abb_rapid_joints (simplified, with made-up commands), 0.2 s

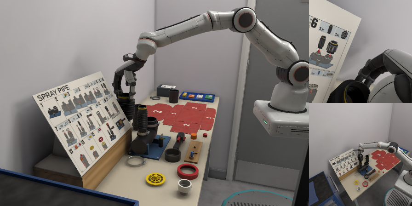R joints -10 45 64 -50 57 51, 850 60 240, 1 1 -100, 80 -60 0, 60, tips 21 26 176, 34 108 178, 8 107 178, -14 61 79, -31 60 72. Torso joints 568. Base. Camera 573 1182 586, 11 -94 -32, -99 -12 1
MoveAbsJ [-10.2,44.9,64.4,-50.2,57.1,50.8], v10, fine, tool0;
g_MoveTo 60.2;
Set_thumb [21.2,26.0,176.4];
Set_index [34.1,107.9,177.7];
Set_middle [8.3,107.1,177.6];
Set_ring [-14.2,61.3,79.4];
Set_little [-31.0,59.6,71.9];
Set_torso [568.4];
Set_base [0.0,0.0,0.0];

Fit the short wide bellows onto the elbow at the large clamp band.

MoveAbsJ [-11.5,37.9,71.1,-53.5,62.8,55.4], v300, fine, tool0;
g_MoveTo 45.7;
Set_thumb [24.7,70.4,163.3];
Set_index [31.7,84.1,172.7];
Set_middle [7.7,84.3,170.7];
Set_ring [-14.4,61.7,78.9];
Set_little [-30.4,59.5,71.9];
